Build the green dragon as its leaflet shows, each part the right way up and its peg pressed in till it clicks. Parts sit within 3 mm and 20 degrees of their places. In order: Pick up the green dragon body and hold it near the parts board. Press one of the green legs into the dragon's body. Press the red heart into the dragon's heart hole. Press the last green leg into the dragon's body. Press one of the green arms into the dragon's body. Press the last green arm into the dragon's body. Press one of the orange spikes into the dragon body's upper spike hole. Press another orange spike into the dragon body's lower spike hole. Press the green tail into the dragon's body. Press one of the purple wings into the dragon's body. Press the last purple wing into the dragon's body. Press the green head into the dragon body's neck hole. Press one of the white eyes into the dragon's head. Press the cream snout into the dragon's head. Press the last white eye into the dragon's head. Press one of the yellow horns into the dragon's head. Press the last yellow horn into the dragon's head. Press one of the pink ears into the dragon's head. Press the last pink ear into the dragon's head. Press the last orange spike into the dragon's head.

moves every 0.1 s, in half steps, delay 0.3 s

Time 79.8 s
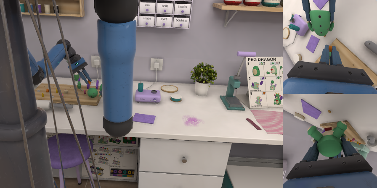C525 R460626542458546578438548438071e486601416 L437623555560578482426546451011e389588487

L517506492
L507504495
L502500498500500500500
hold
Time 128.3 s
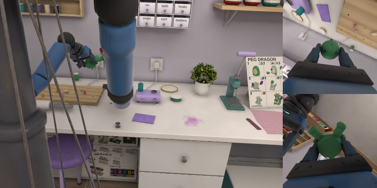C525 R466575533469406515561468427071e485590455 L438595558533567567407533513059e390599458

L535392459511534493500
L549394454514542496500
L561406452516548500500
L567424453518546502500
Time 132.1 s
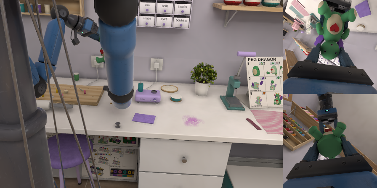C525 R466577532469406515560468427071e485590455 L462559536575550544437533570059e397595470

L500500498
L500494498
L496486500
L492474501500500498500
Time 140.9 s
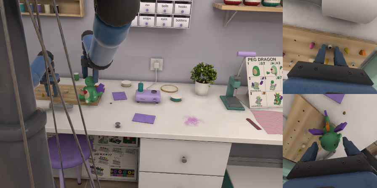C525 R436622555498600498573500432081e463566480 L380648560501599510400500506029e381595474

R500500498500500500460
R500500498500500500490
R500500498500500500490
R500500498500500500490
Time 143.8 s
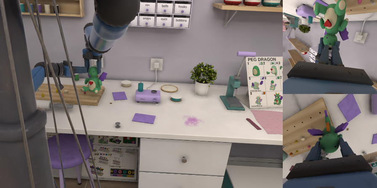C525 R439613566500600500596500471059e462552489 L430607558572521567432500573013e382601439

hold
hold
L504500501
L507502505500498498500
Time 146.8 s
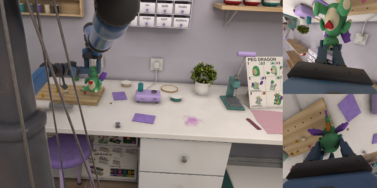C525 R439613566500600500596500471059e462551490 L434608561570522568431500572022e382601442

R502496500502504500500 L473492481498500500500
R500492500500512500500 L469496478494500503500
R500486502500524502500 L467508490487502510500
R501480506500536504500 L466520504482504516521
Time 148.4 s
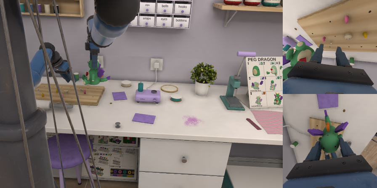C525 R439603570492600501527503404059e464546492 L406630569535589530415517550042e383596471

R496482499497516504500 L469528514479464525500
R496486499498510502500 L479516509488476516500
R498490498498506502500 L490506503495488509500
L498500500
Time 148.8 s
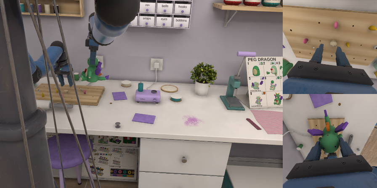C525 R438599570487599499510500400059e465545494 L397638574506599511401505514042e386588487

L500498498500500500500
hold
hold
hold
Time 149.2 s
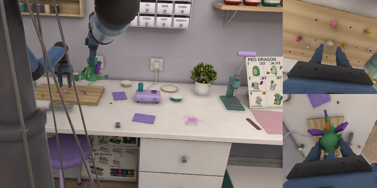C525 R437599571485599498506499400059e465544494 L395640575500600507400499506042e387585491

hold
R500494496
hold
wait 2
L502508500
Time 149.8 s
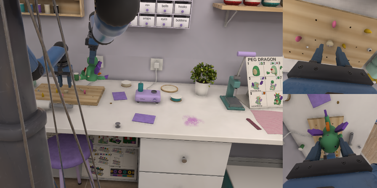C525 R437598570485599498506499400059e465544494 L395640575500600507400500506042e387585491

L502516498
L502526498
L500532498
L500528498
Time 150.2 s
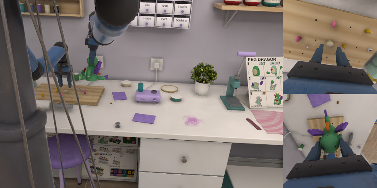C525 R437598570485599498506499400059e465544494 L395641575500600507400500506042e387585491

L500518498500500500460
L500508498500500500460
L500502498500500500460
L500500498500500500462
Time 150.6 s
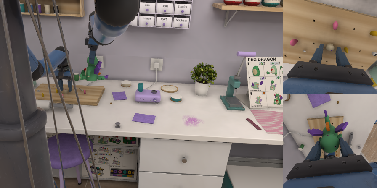C525 R437598570485599498506499400059e465544494 L396647575500600507400500506042e387585491

hold
hold
L502498498
L502492498
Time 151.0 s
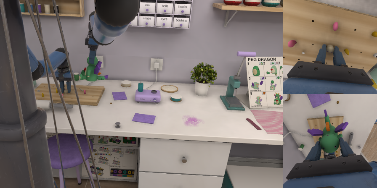C525 R437598570485599498506499400059e465544494 L396648575500600507400500506026e387585492

L500484500
L500474500
L500464500500502498500
L504460498497508492500
L510460497496516484500
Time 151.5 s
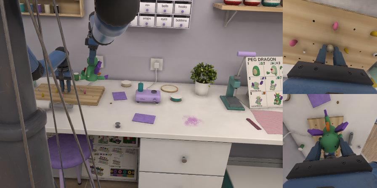C525 R437598570485599498506499400059e465544494 L396646575500600507400500506026e387585491

L515462494496528470500
L519462494497540458500
L523460493502546449500
L525460493505546443500
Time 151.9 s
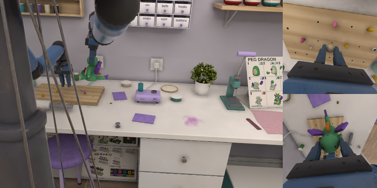C525 R437598570485599498506499400059e465544494 L397638575510599504402509515026e386584492

L525458491513546440500
L523454491521544439500
L523454491527538440500
L521454491531534442500
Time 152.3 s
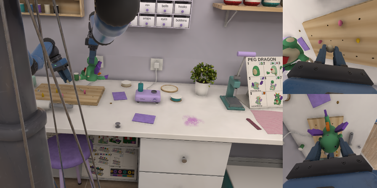C525 R437598570485599498506499400059e465544494 L402630573548588497423543547026e380582495

L521454491535528441500
L521452491539522441500
L519452492543514440500
L519450492545508438500
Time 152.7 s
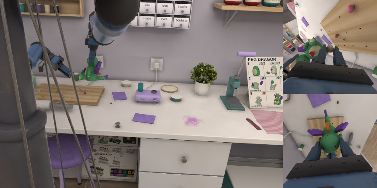C525 R437598570485599498506499400059e465544494 L407620572580559494464555575026e373581496

L521452491545502440500
L523456493545496442500
L530460494544492448500
L535466494539488455500
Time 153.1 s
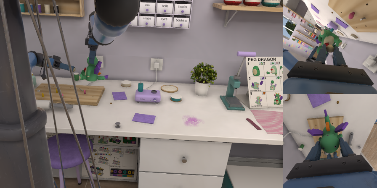C525 R437598570485599498506499400059e465544494 L412609570598519499494536593026e370582494

L538476495528490468500
L538484497518494482500
L530488498509498491500
L520494498
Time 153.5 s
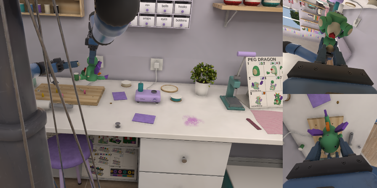C525 R437598570486599498506499400059e465544494 L418602569598481505496508600026e372584492

hold
L502498498
hold
hold
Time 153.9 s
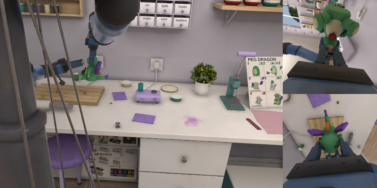C525 R437598570485599498506499400059e465544494 L424600569597475506495502600026e376584492

L506498499
L512496501500498502500
L514496500
L512496501
L510496501
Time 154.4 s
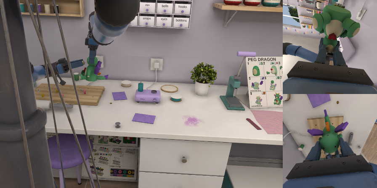C525 R437598570485599498506499400059e465544494 L425600569597475506494502600026e376585492

L510496499
hold
hold
hold
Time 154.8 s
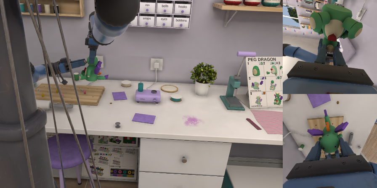C525 R437598570486599498506499400059e465544494 L428599570597476507494502600026e377585491

L506498499
L512496499
L516496500
L520494500
L522494499
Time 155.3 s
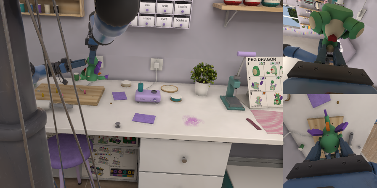C525 R437598570486599498506499400059e465544494 L429599570597476507494502600026e378585491

L522494499
L520494498
hold
hold
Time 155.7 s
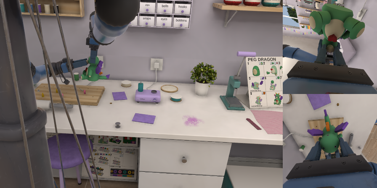C525 R439598571487599498505499400059e466544494 L431599570597476507493502600026e378586491

L508496497
L500498498502500502500
L494498497
L492500497500498502510
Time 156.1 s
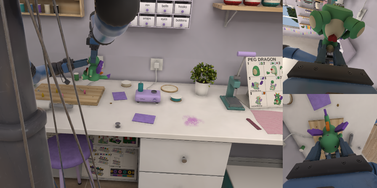C525 R439598571487599498505499400059e466544494 L431599570597476507493502600026e379586491

L494498497500498502508
L498498498
hold
hold
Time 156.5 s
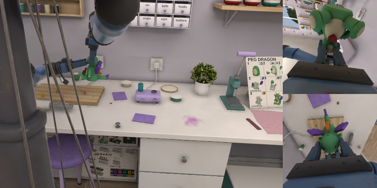C525 R438598570486599498506499400059e465544494 L429599570597477508492502600026e378586490

hold
L498498498
L490500497
L479502497
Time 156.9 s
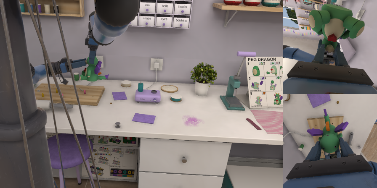C525 R437598570485599498506499400059e465544494 L429599570597478508492502600034e378586490

L465506496498500502500
L449514498495502507500
R500498498502498498500 L438526502484502520500
R500502498 L432534506474502533495
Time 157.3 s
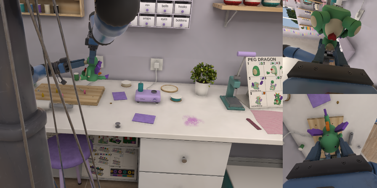C525 R437598570485599498506499400059e465544494 L426599570597478508492502600034e377586490

R500504496501498496500 L429544509465502547500
R500504496501498496500 L427550513457500556500
R499506494501498496500 L429552513453494558500
R501506496501498496500 L431548513455488558500
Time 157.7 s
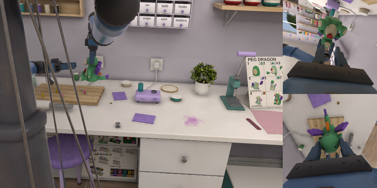C525 R437599570487599499507500400059e465545493 L412606571600498509492515598034e371585490

R501506496500498496500 L431546509459484556500
R500504496500498496500 L431544509460478553500
R500504496501496496500 L431544509460472553500
R500504496 L429542509464466555500
